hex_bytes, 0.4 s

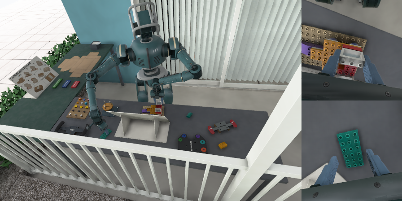R -513 1084 774, 0 100 0, -81 0 58, 62. L -67 1041 1000, 1 100 -1, 99 -1 -11, 47. Base. Camera 1129, -9 71 70, 99 13 0

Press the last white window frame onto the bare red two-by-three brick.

80080080080080080070A80E809882800800800AA6800800800
